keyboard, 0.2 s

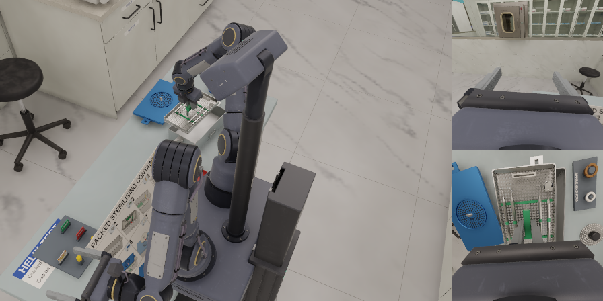R -62 1293 1331, 14 96 22, 84 0 -55, 13. L -313 1003 453, -96 7 26, 27 10 96, 110. Base. Camera 1421, 5 76 65, 100 -6 0

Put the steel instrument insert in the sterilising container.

R> d14 f5 s9 x13
